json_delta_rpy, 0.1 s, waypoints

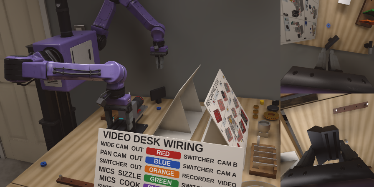R 507 -369 238, 0 0 -100, -100 -1 0, 73. L 430 340 252, 0 0 -100, -100 1 0, 13. Base. Camera 987 -1229 755, -38 85 -37, 92 38 -8

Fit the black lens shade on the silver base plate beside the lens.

{"right": {"position": {"x": -2.2, "y": 8.1, "z": 67.8}, "rotation": {"roll": -0.3, "pitch": 0.3, "yaw": -0.5}, "grip": 0.67}, "left": {"position": {"x": -0.5, "y": -0.3, "z": 0.3}, "rotation": {"roll": 0.5, "pitch": 0.1, "yaw": -0.1}}, "base": {"forward": 0.8, "left": 0.0, "turn_left": 0.0}}
